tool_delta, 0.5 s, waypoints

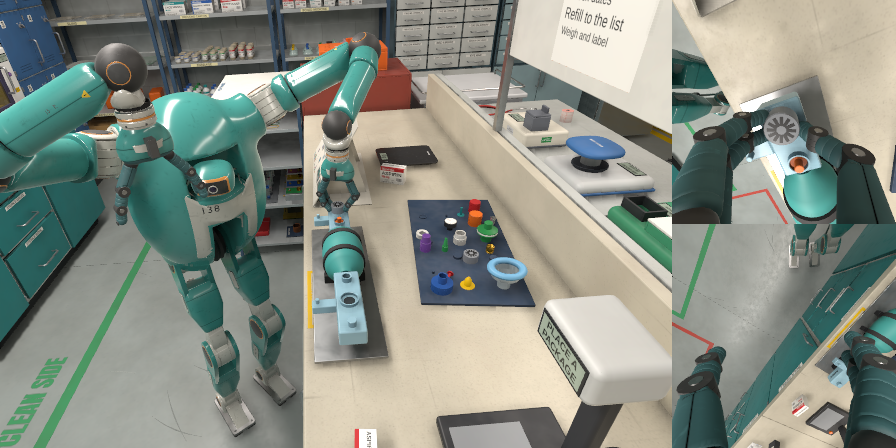R -334 368 668, 0 100 0, 76 0 65, 126, tips 0 -75 146, 12 74 147, -12 74 147. L -20 591 1007, -3 100 3, 94 4 -34, 27, tips 0 22 144, 12 -24 147, -12 -22 146. Base. Camera 694, -2 54 84, 100 5 0

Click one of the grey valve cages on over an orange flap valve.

R500500501500500500500 L501499495500500500507t500504501i500496500m500496500 B500500500
